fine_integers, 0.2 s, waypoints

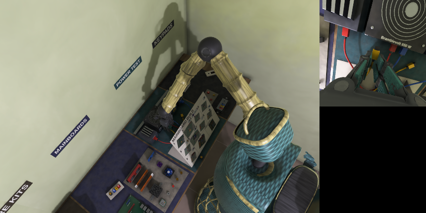R 626 -47 98, -1 0 -100, 13 -99 0, 16. Base. Camera 88 414 1513, 42 -33 -85, -75 -65 -11
62639,-4747,9754,31336,2106,-164,1573,0,0,0

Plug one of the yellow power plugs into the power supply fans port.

61979,-4385,6731,31357,1832,-168,14,-2,0,0
